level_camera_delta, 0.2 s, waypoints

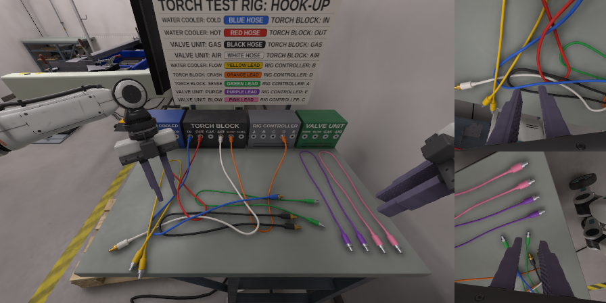R 334 308 193, -17 98 10, -51 0 -86, 27. L -166 383 272, 17 94 -30, 88 -1 48, 27. Base. Head -2 41. Camera 489, 0 65 76, 100 0 0

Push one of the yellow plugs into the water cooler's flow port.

R500500500 L475513446504543502500 B500500500
